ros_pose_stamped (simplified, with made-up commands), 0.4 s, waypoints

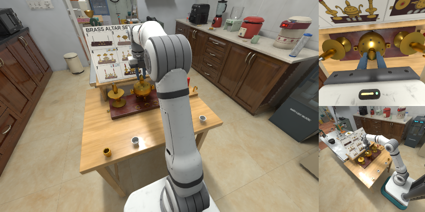R 632 -37 179, 0 0 -100, -3 -100 0, 26. Base. Head -23 43. Camera 0 118 550, 67 -29 -68, -39 -92 0
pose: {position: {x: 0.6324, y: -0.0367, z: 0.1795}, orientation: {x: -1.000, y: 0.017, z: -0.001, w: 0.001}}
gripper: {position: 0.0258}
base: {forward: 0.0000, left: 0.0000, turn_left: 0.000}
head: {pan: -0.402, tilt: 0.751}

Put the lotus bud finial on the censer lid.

pose: {position: {x: 0.6326, y: -0.0367, z: 0.1778}, orientation: {x: -1.000, y: 0.018, z: 0.002, w: 0.001}}
gripper: {position: 0.0388}
head: {pan: -0.393, tilt: 0.752}
